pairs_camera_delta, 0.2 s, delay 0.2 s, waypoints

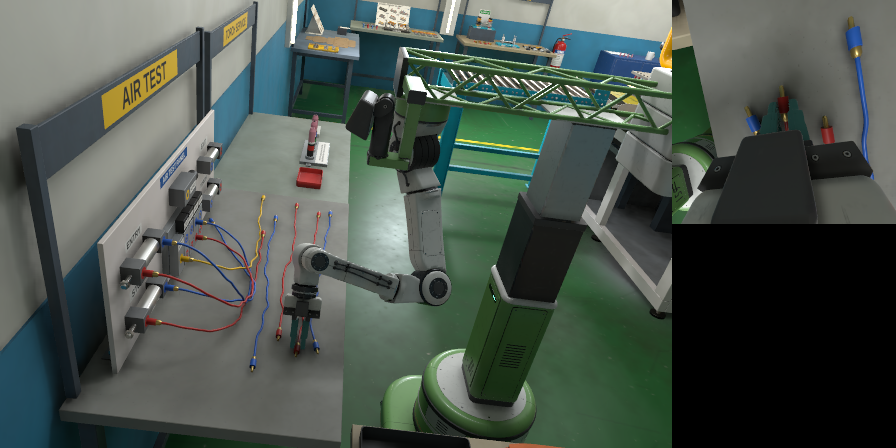R -99 310 1345, -12 99 -1, -99 -13 -3, 15. Base. Camera 953, 12 -87 -49

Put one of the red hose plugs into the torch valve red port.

position x=+0 y=-5 z=-3 rotation rx=-0.4 ry=-0.5 rz=+0.4 grip=-15 | base forward=+0 left=+0 turn_left=+0.0
